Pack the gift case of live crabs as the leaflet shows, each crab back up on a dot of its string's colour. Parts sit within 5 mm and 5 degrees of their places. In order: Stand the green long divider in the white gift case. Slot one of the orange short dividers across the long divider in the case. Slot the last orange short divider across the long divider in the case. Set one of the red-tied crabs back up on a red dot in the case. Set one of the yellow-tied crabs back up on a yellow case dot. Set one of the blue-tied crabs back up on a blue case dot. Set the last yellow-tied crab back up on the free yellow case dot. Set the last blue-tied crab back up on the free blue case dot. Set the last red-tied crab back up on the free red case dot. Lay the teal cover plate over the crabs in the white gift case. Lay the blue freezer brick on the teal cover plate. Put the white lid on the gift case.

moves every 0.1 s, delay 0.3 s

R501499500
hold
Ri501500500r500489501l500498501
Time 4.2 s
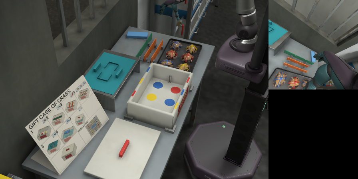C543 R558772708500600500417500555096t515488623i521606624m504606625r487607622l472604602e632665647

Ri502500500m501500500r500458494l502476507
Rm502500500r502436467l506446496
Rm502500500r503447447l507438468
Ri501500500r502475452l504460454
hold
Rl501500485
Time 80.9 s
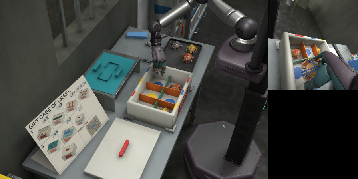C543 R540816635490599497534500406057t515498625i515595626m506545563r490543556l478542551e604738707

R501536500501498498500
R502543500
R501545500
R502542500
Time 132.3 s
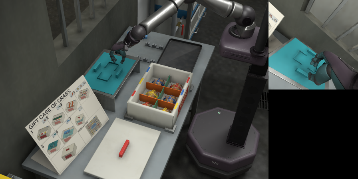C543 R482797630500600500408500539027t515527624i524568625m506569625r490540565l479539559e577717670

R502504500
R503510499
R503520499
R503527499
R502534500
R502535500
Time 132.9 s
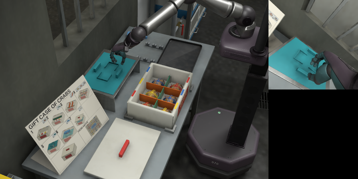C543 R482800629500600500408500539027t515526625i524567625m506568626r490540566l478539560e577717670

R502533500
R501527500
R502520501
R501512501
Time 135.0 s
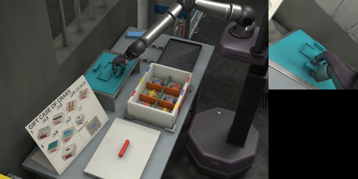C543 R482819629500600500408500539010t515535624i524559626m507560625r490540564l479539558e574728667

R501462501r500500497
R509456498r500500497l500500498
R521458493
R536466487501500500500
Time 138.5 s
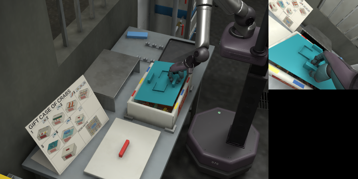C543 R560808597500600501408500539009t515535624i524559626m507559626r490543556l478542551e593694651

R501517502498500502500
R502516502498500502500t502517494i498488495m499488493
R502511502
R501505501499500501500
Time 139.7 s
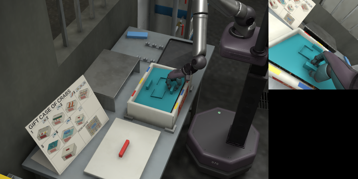C543 R558820597499600498408500539009t515535624i524559626m507559626r490543556l478542551e588702648

R504516502
R503512502
R503508501i498490496m499490495
R502504501
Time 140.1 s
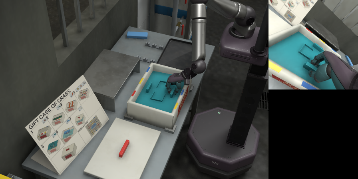C543 R558827597499600499408500539009t515535624i524558625m507559625r490543556l478542551e586706645

hold
hold
R501493500
R501484500
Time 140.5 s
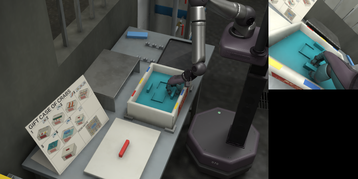C543 R559831597499600499408499539009t515534624i524558625m506558625r490543556l478542551e585709644

R501467500
R502454501
R501445501
R501444501500500500500
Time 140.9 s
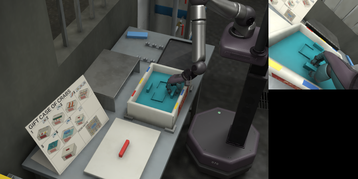C543 R558828597499600499408499539009t515534624i524558625m506558625r490543556l478542551e585708644

R501455501
R501469501
R501484500
R501492500
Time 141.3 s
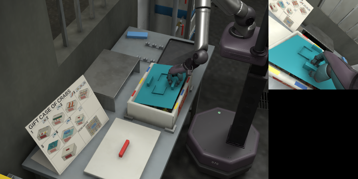C543 R559810597499600498408500539009t515535624i525558625m506559625r490543556l478542551e592696650

R501496500
hold
hold
hold
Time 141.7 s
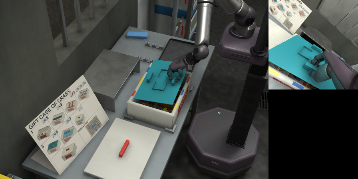C543 R558804597500600498408500539009t515535624i525559625m506559625r490543556l478542551e595691653

R504501502
R506504503500501501500
R505510502
R501513500
R497515498500500501500
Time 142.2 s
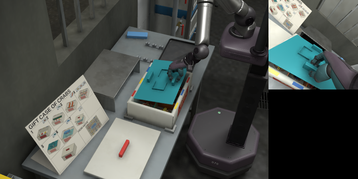C543 R559804597499600498408500539009t515535624i525558625m506559625r490543556l478542551e595691653

R494514497
R495515498499500501500
R498517500
R501518502498500502500
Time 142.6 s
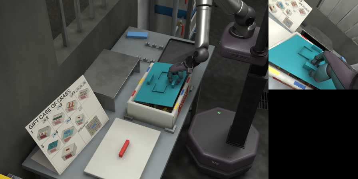C543 R559809597499600498408500540009t515535624i525559625m506559625r490543556l478542551e593694651

R502517503498500502500
R502510502
R502504501
hold
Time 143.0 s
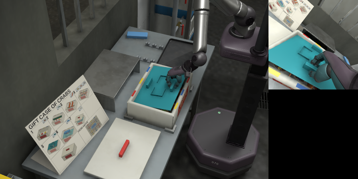C543 R557816597498600496408500540009t515535624i525559625m506559625r490543556l478542551e590698649

hold
hold
R501506501
R501513501
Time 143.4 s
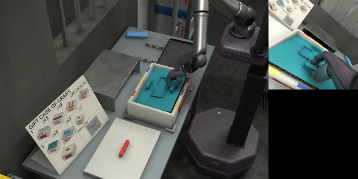C543 R558818597498600495408500540009t515535624i525559625m506559625r490543556l478542551e589700649

R502520501
R503522501
R504520501
R504518502
R504513501t503518493
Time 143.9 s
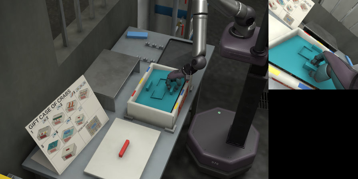C543 R557822597498600496408500540009t515535624i525559625m506559625r490543556l478542551e588703647

R503509501
R502504500
hold
hold
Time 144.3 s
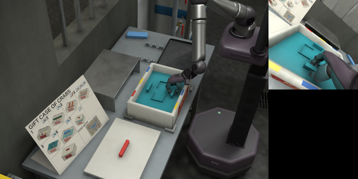C543 R558829598498600496408499540009t515534624i524558625m506558625r490543556l478542551e586708645

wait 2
Rt503515495i498493498m500494497
R502498501t501505499i499498499m500498499
R502497501t500499500i500501500m500501500
R501495501t500497500i501503500m500503500
R501490501t500495500i501505500m500505500
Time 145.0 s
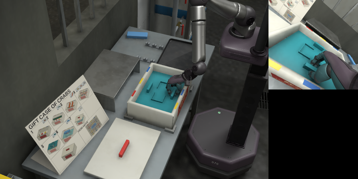C543 R558831597497600496408499540009t515533624i524557625m507558625r490543556l478542551e585709644

R501483501t500499500i500502500m500502500r500499502l500499501
R501472503500501500500t500494500i500508500m500508500
R499465507500502500500t500483500i499519501m500519501r500498506l501498505
R495466523500505500500t500476500i499525501m500525501r500499504l501499503
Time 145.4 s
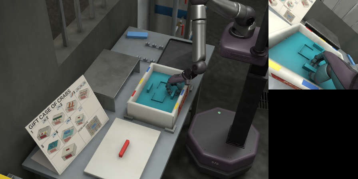C543 R559829598497600496408499540017t515529625i525561625m507562625r490543556l478542551e586707645

R490473540500507500500i499520500m500520500l501498504
R486481554500510499500r500498503l500499504
R484487562500511499500r500498504
R483492565501512500500t500499500
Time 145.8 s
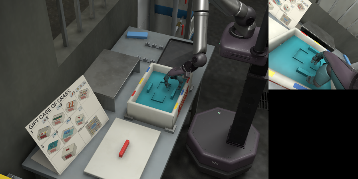C543 R557818602497600496410499543056t515512625i524582626m507582626r490541561l478540555e589699650

R483495566501512500500r500500502l501500502
R483497566501513500500r500501501
R483497566500513500500r500501501
R483499566501514500500
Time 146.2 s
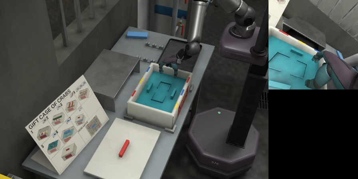C543 R551813624497600496416500555069t515505625i524588625m507589625r490539565l478539558e593692662

R483499566501514500500
R483501566501514500500
R482501566500514500500
R483502566500515499500
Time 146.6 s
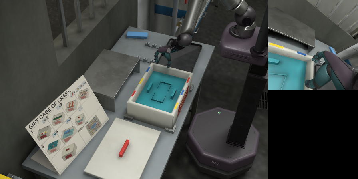C543 R545813647497600497427500568069t515505625i524588625m507589625r490540566l479539560e595689673

R483502566501515499500
R483503566501515500500
R483504566501515500500e498511527
R483505566500515500500
